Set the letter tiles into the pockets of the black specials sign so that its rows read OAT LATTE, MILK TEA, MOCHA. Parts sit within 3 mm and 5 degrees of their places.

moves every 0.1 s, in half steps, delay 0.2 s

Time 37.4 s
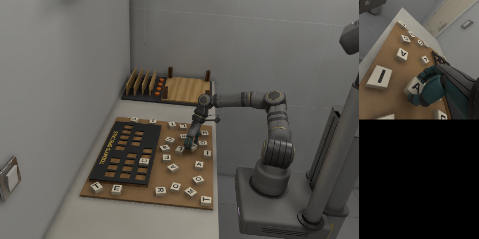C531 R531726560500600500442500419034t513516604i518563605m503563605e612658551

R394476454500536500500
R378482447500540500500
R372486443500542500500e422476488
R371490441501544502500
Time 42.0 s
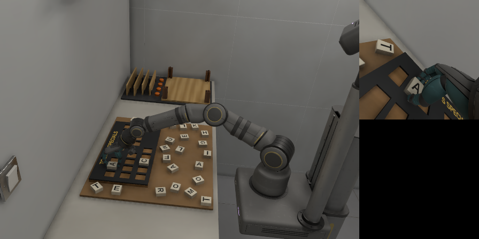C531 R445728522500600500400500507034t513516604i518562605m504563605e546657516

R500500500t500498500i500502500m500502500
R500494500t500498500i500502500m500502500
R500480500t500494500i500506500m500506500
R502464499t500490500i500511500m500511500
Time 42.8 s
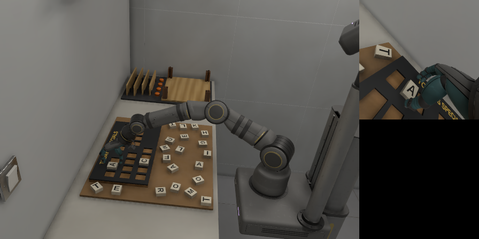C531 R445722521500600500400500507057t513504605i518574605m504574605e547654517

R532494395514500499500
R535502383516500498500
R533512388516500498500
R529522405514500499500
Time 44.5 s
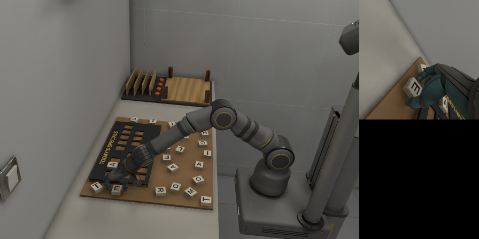C531 R455730489501599517400500507045t513510605i518568605m504568605e547641490

R500490500t499498500i500499500
R500478500t500509498i500493498m500497499
R501460502t501520494i499486496m500493497e512484515
R501450502500498500500t503530490i499481494m500490497e516480519
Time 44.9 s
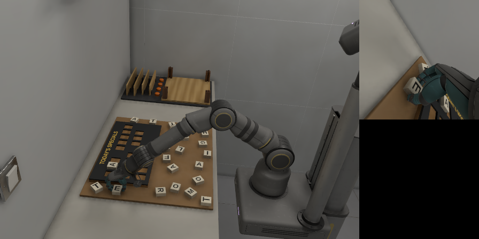C531 R455731489501599517400500507031t513516605i518560606m504560606e547641490

R503446503500488500500m500490496
R504450505499474498500t503529490i499479493m500488496
R508466510499450498500
R511482513499430498500
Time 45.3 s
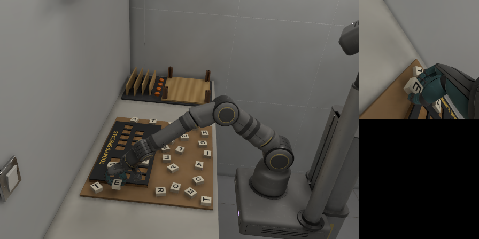C531 R455722489500598517400500504028t513518604i518559605m503559605e549638493

R515492516500414500500
R513494516500408500500
R514494518498404501500
R512494519496404501500
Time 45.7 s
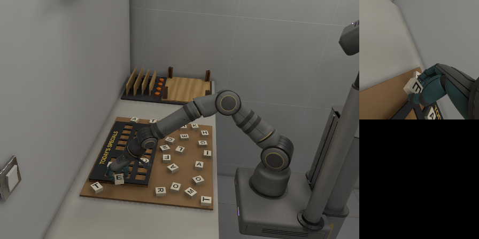C531 R457718491495598517407502465028t513518605i516558605m503558605e553638510

R513498521496404501500
R514502518498406501500t502529490i501481494m501490497
R512504515498416501500
R511502511500430500500
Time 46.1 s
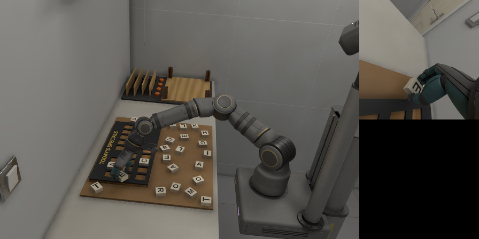C531 R459717494486598510444501417028t513518605i516558605m503558605e553656528

R507500508500452500500t502528490
R506500504500472500500
Rt502527491i498482494
Rt502526491
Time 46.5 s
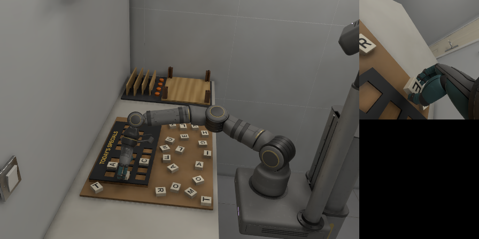C531 R461717496482598502488500401028t513518605i519558605m504559605e548666524

hold
hold
Rt503528490i500481494 B500497500
Rt503529490 B500490500
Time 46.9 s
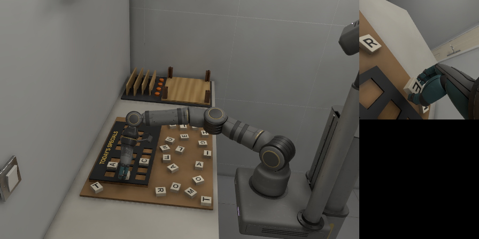C531 R461718496482598501493500400028t513518604i517558605m503559605e547667523

B500479500
Rm500489496 B499467500
B499457500
B499449500
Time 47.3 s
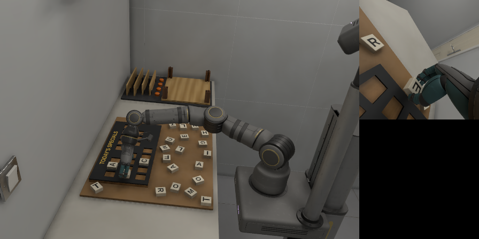C531 R462718500482598501492500400028t513518604i519558605m504559605e547667527

B499443500
B499438501
B499434501
B499433500
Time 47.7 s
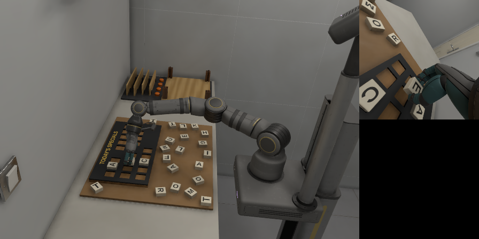C531 R464718521483598501492500400028t513518604i519558605m503559605e549667548

B499434500
B499437500
B499442500
B499448500
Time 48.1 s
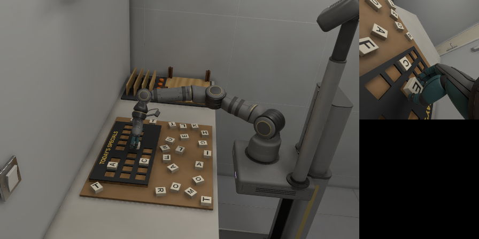C531 R466718550482598501493500400028t513518604i519558605m503559605e552667577

B499456501
B500466501
B500477500
B500489500
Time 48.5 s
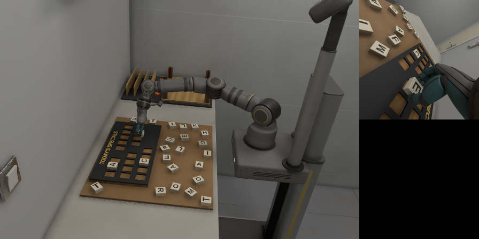C531 R468718573482598501493500400028t513518604i519558605m503559605e554667599

Rt504529490
hold
hold
hold
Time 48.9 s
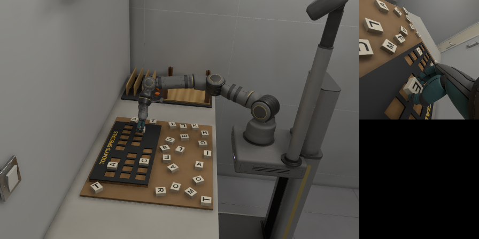C531 R469718579482598501493500400028t513518604i519558605m503559605e554667606

hold
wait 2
R497498499
R493498498
R488500496
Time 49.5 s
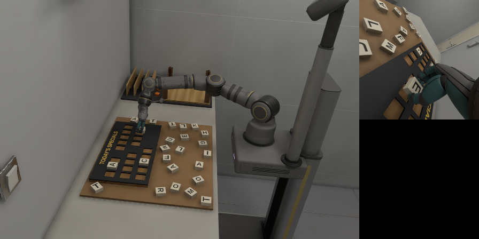C531 R469718578482598501493500400028t514518604i519558605m503558605e554667605

R485502495
R485504495
R488512498
R493520498
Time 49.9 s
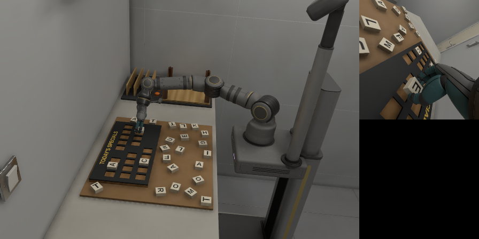C531 R467718578483598501493500400028t514518604i519558605m503558605e552668602

R498528501
R500530500i498480493
R500524500
R500518500
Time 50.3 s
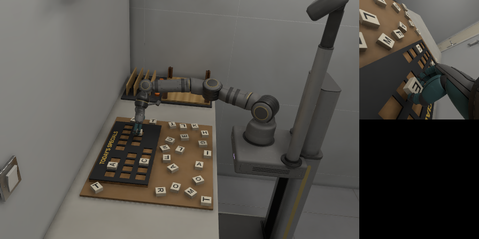C531 R465721577483598501493500400028t514518604i519558605m503558605e550671600

R500510500
hold
hold
hold
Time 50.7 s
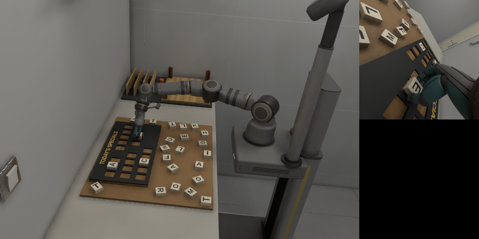C531 R465725577483598501493500400028t514518604i518558605m503558605e550673600

R501500502
R501502502500498500500
R501506502500496500500
R500506500
R500508500
R500508500
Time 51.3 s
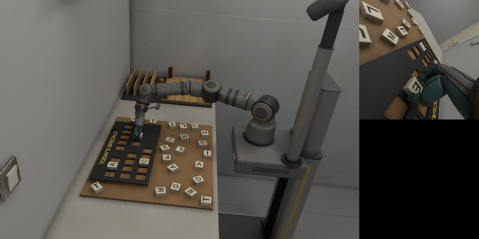C531 R465726577482598501494500400028t514518604i518558605m503558605e550673599

R500508500
hold
hold
R500506500t501516496i499490497m501494498
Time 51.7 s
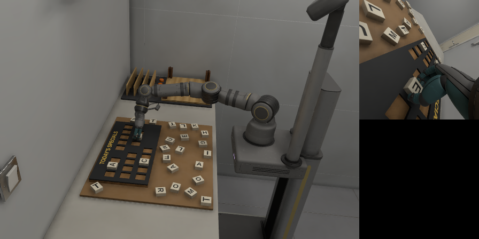C531 R465727577482598501494500400028t514517604i518558605m503558605e550674598

R501510502t500501500i500500501m500500501
Rt500499500i500501500m500501500
R499506503t500499500i500502500m500502500
R498504501t500499500i501503500m500502500
R498496501t500498500i501504501m500503500
